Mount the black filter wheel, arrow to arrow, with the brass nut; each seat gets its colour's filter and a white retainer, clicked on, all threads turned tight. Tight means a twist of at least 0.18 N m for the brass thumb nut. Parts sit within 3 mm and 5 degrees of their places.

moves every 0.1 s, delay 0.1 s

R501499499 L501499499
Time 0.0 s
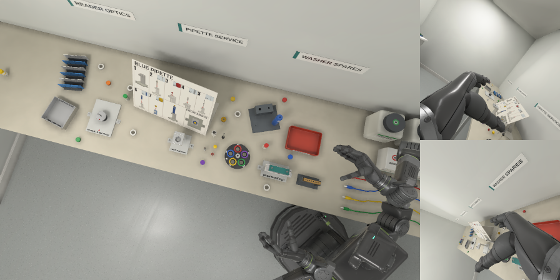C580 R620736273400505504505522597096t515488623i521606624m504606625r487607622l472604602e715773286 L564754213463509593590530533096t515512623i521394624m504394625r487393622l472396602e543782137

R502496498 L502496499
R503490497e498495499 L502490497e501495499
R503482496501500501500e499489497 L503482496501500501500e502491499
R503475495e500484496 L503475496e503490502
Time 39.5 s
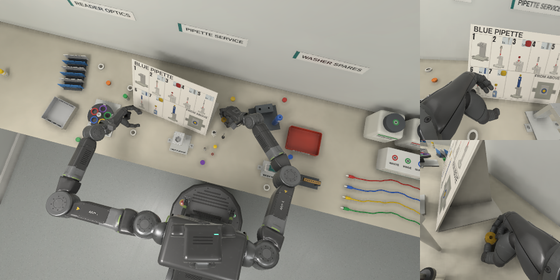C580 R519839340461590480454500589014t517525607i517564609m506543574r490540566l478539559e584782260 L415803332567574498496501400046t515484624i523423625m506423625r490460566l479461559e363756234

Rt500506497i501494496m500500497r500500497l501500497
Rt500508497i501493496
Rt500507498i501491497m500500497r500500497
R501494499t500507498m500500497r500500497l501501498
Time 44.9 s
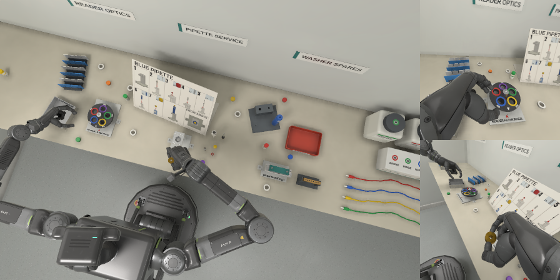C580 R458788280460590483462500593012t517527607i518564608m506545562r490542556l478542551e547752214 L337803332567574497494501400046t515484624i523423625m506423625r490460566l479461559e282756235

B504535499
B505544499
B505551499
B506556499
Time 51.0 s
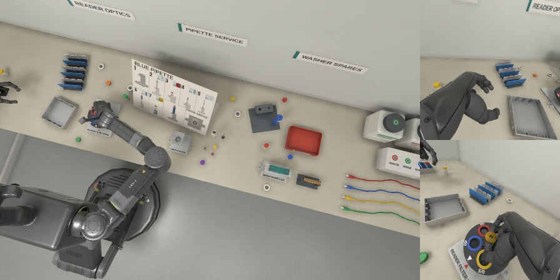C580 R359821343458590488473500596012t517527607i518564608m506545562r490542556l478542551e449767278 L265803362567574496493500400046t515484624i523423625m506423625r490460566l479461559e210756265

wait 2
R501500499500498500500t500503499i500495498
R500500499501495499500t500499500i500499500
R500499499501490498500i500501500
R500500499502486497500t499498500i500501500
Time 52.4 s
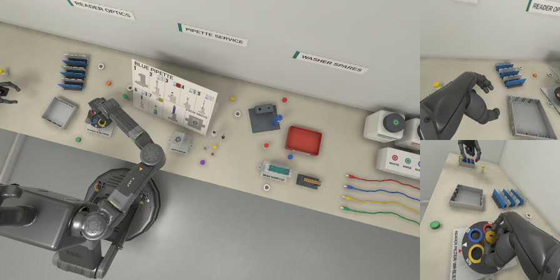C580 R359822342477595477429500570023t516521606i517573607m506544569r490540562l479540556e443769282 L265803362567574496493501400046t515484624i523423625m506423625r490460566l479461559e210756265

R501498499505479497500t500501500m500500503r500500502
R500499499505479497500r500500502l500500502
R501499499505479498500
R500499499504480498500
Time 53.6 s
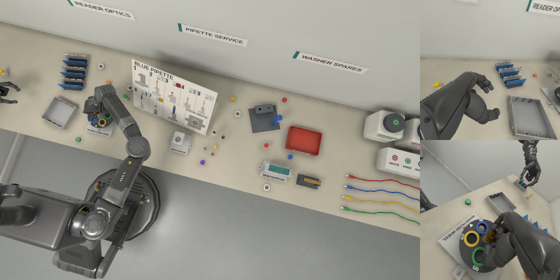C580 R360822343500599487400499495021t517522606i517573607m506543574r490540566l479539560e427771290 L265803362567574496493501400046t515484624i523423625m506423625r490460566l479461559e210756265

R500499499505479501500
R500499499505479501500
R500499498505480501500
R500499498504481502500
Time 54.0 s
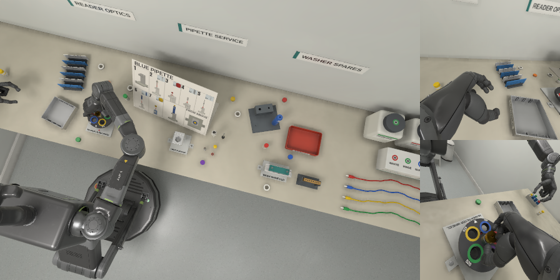C580 R359822343501600494406499467021t517522606i517573607m506543574r490540566l479539560e421771292 L265803362567574496493500400046t515484624i523423625m506423625r490460566l479461559e210756265

R501498499504484502500
R501498499503488501500
R501499499502493500500
hold
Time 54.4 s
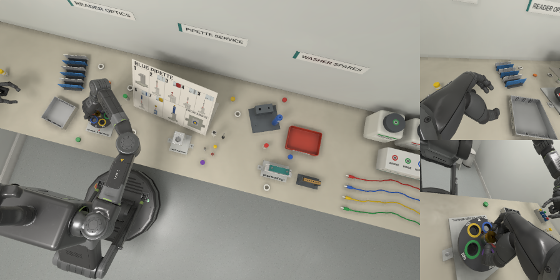C580 R359822343499600499415499447021t517522606i517573607m506543574r490540566l479539560e416771293 L265803362567574496493501400046t515484624i523423625m506423625r490460566l479461559e210756265

hold
hold
R500499499500502500500t501504500i501495500
R500499499500504500500
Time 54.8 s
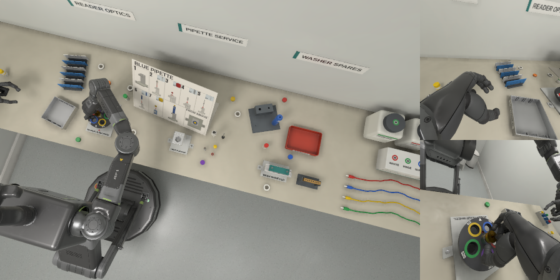C580 R359822343500600500416500445021t517522606i517573607m506543574r490540566l479539560e416771294 L265803362567574496493501400046t515484624i523423625m506423625r490460566l479461559e210756265

R501499499500506500500e507497498
R502498498500511500500t500502500i500495500
R502498499500528500500
R502499499500546500500t500502500i500498500
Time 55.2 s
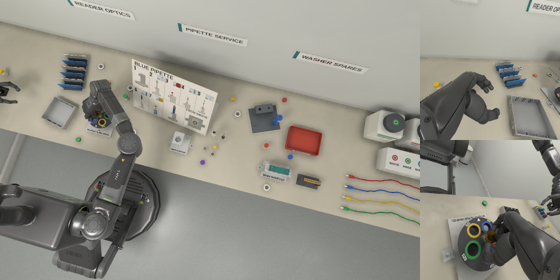C580 R359822343500600500411500455014t517526606i517567608m506543574r490540566l479539560e419770293 L264803362567574496493500400046t515484624i523423625m506423625r490460566l479461559e210756265

R503499499501554500500t500500501e550498478
R503499499501554501500t500505498i501493497m500500499r500500498l500501499e543485481
R502499499501549501500t501511496i502486494m500500497r500500497l500500497
R502499499500545501500t502517492i504482490l501500497
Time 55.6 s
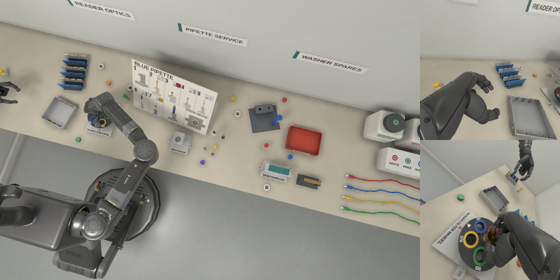C580 R360822343501600500402501522012t517528606i517566607m506543574r490540565l479539559e436769286 L265803361567574496493501400046t515484624i523423625m506423625r490460566l479461559e210756265

R503498499500542501500i503483491m500500497r500500497l501500497
R503498499500542500500t502517493i503482492m500500497r500500497l501501497e507491496
R503498499501543500500m500500497
R503498499501545500500i502482491m500500497r500500497l500500498
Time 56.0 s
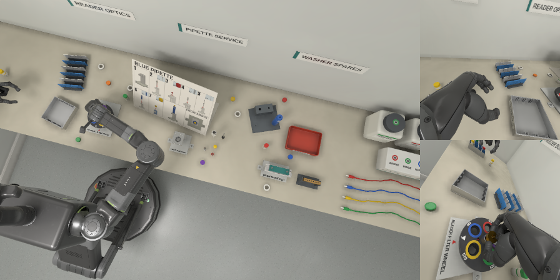C580 R360822343500600499430501571009t517530606i523564607m506543569r490540562l479540555e442762283 L264803362567574496493501400046t515484624i523423625m506423625r490460566l479461559e210756265

R502499498501547500500m500500497r500500497l500500498
R501498498500552500500
R501498499500556500500t506512495i491486492m500500497r500501497l500501498
R501498499500559500500t507507497i490489494m500500497l500501498e458507521
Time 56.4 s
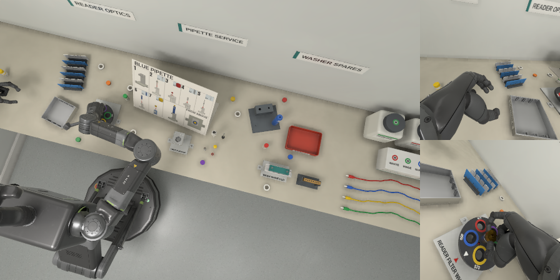C580 R360822342500600499487501599006t514532606i530562607m506544566r490540559l479540553e438764285 L265803361567574496493501400046t515484624i523423625m506423625r490460566l479461559e210756265

R502499499501561499500t507504497i492491495
R503500498500562499500t502507495m500501498r499501499l500501499e447508519
R502499497500552500500t498506496i501491495l500501499e454505514
R502499497500538500500t497505497i501491496r500501499e465497510
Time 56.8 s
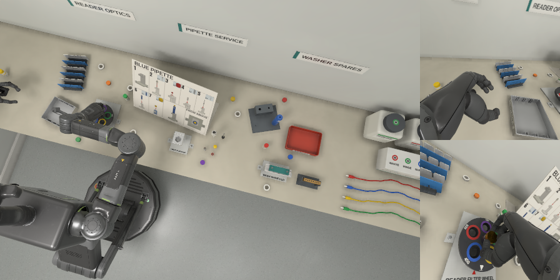C580 R360822342500600500562500579010t523530606i517565608m506544563r490541557l478541551e421768292 L264804362567574496493500400046t515484624i523423625m506423625r490460566l479461559e210756265

R502499497500526499500t498507497i502489495r500502499e475491507
R501498498500493500500t498509496m500501500e504501499
hold
hold
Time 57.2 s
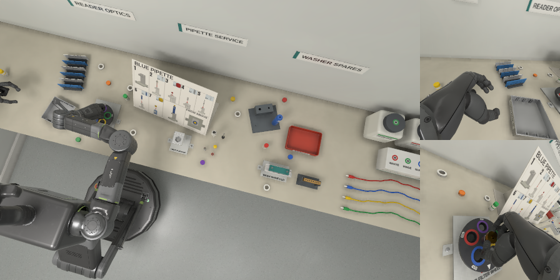C580 R360822343500600500574500567011t521529606i518565608m506545563r490543556l478542551e413767295 L264804362567574496493500400046t515484624i523423625m506423625r490460566l479461559e210756265

Rt498509496
R501499498
Rt498506498i501492497
R502499497500498500500t500501499i500498499
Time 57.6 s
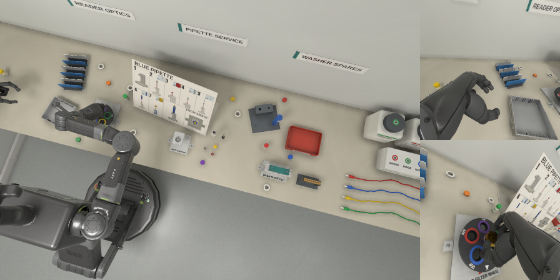C580 R360822343500600501572500570011t521529606i518565608m506545563r490543556l478542551e415768294 L264803362567574496493501400046t515484624i523423625m506423625r490460566l479461559e210756265

R503499496499495500500t500499500i500501500
R503499496499489500500t500498500i500501500
R503499497500480500500t499497500i500501500
R502499499500463500500t499497500i500502500
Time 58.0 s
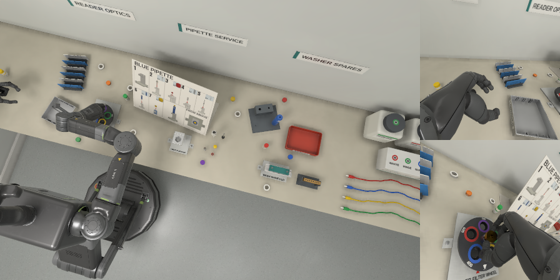C580 R360822342500600500565500576014t522527606i517567608m506545563r490543556l478542551e417768294 L264803362567574496493501400046t515484624i523423625m506423625r490460566l479461559e210756265

R501499500500449500500t498495501i499505499m500499503r500499502l500499501e541489486
R501499500500442500500t497497500m500499506r500496504l501498505
R501499500500441501500t497498500i500503499r500499505l500499504
R500499500500444501500t497500500i500501500m500500506r500499503l501498504e534492482
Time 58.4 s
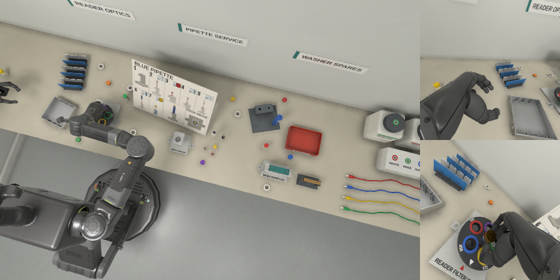C580 R361822342501600500506500600020t520523607i517571608m506544567r490541559l478540553e431765289 L265803361567574496493501400046t515484624i523423625m506423625r490460566l479461559e210756265

R500499500500447501500t498500500i500499500m500500505r500501505l500499504e524484487
R500499500500452501500m500499505l501499504
R500498501500457501500
R500498501500460501500r500500502
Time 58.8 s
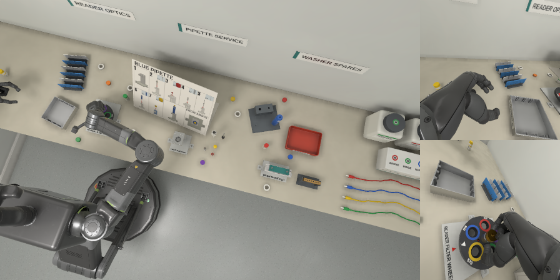C580 R360822342501600499441501581020t517522607i517571608m506544573r490541564l479539558e441760284 L265803361567574496493501400046t515484624i523423625m506423625r490460566l479461559e210756265

R500497501501461501500l500500501
R500498500501460501500r500499501
R499499500500460501500r500499501e486530505
R499500499500455500500e474536510
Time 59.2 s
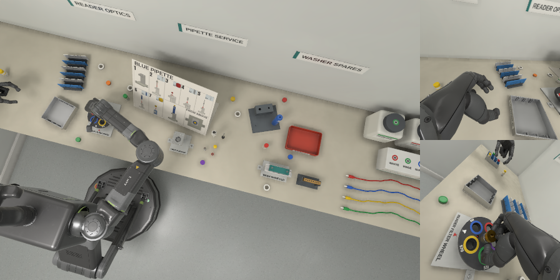C580 R360822343501600500409501541020t517523607i517571608m506543574r490541565l479539559e441763284 L265803361567574496493500400046t515484624i523423625m506423625r490460566l479461559e210756265

R499500499500449500500
R499499499500443500500
R499499498500441500500
R499498497500454500500
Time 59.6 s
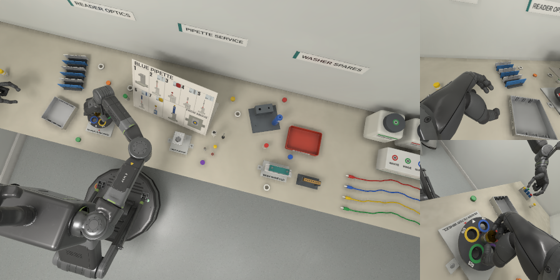C580 R360822343500600500404500473020t517523607i517571608m506543574r490540566l479539559e428773289 L265803362567574496493501400046t515484624i523423625m506423625r490460566l479461559e210756265

R500498498500475500500
R502498499
hold
hold
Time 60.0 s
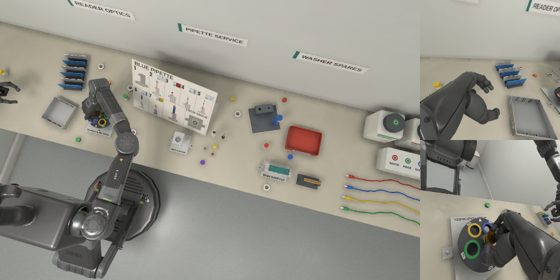C580 R359822343500600499417500444020t517523607i517571608m506543574r490540566l479539559e415771293 L265803361567574496493501400046t515484624i523423625m506423625r490460566l479461559e210756265

hold
hold
R500500499
hold
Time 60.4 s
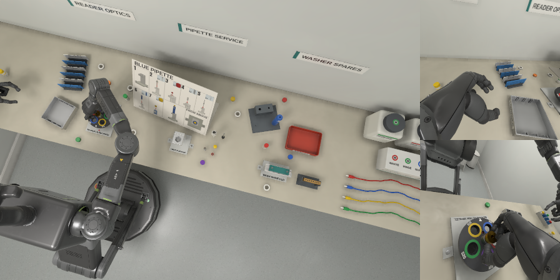C580 R359822343500600499417500445020t517523607i517571608m506543574r490540566l479539559e415771293 L264803362567574496493501400046t515484624i523423625m506423625r490460566l479461559e210756265

hold
hold
R501499500501502500500t500503500i500497500
R501498500501504501500t500505500i500495500
R501498500501506501500
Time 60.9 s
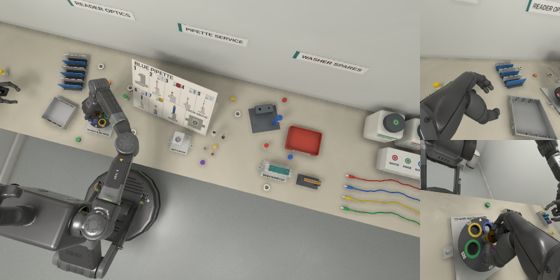C580 R359822343500600500416500445019t517523607i517570608m506543574r490540566l479539559e415771293 L265803362567574496493501400046t515484624i523423625m506423625r490460566l479461559e210756265

R501499499500511500500i500495500
R502499499500528500500t500501500i500501500e531502490
R502499500500546500500t500504498i501494497m500500499r500500499l500500499
R503499499501554500500t501511495i502488494m500500497r500500497l501500497
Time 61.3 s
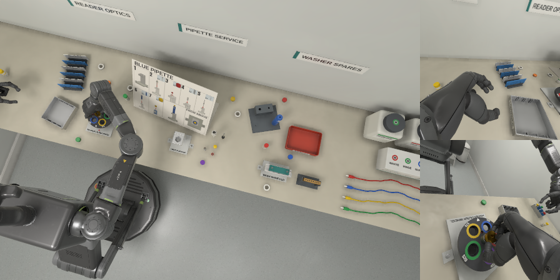C580 R359822343500600500408501461013t517527607i517566608m506543574r490540566l479539559e421772292 L264804362567574496493500400046t515484624i523423625m506423625r490460566l479461559e210756265

R502498499501553501500t502516493i504482491e542494480
R502498498501550501500i503483492m500500497r500500497
R502498498500547501500t502516493i503482491m500500497r500500497l501501497
R502498498500545501500m500500497e515491492
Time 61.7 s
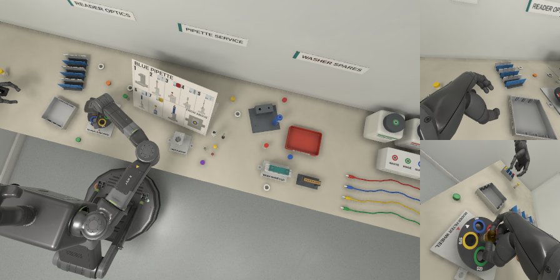C580 R360822344501600500404501530010t516529606i520565607m506543571r490540563l479539557e438771284 L265803362567574496493501400046t515484624i523423625m506423625r490460566l479461559e210756265

R502498498500544500500m500500497r500500497
R501498498501544500500m500500497r500500497l500500498
R501498498501545500500
R501498498501551500500t503516493m500500497r500501497l500500498
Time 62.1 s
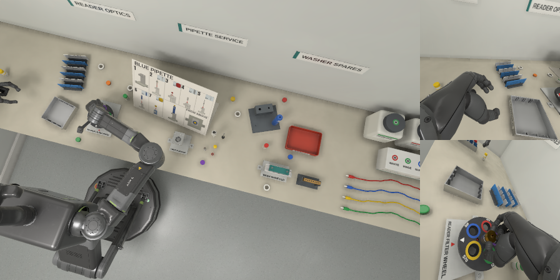C580 R360822343501600499437501578010t516530606i519565607m507543567r490540560l479540554e442768282 L265803362567574496493500400046t515484624i523423625m506423625r490460566l479461559e210756265

R501498498500557500500
R501498498501561499500
R501498498501561499500m500501498r499501499l500501499e452508522
R500498498501562499500
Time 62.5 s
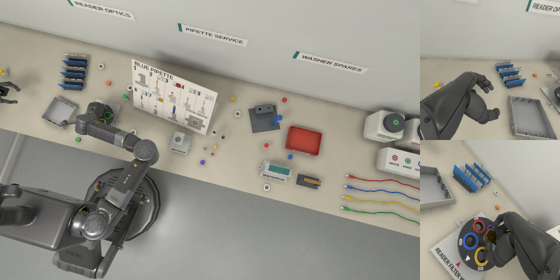C580 R360822343500600499503501600010t517529606i519565607m507543564r491541557l479540552e434771287 L265803361567574496493501400046t515484624i523423625m506423625r490460566l479461559e210756265

R500498498500562499500e444501519
R500498498499562499500t503517492m500501500r500502499l500501499e442486519
R500498498500558499500e447478516
R500497499500540499500
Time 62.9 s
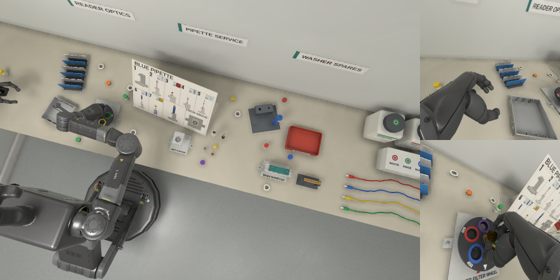C580 R360822342499600499575501566011t517529606i519565607m507545563r490542556l478541551e414772294 L265803362567574496493501400046t515484624i523423625m506423625r490460566l479461559e210756265

R501497499500518499500
hold
hold
hold
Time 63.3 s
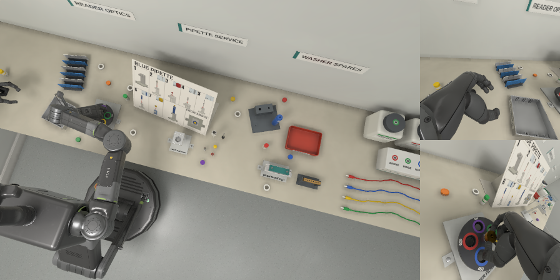C580 R360822342500600499593501536011t517529606i519565607m506545563r490543556l478542551e406768296 L265803362567574496493500400046t515484624i523423625m506423625r490460566l479461559e210756265

R501498499500499500500t501509496i500491496
R501498500500497500500t499500500i500499500
R501498500500492500500t500499500i500501500
R502499499500484500500t500498500i501501500e512493499
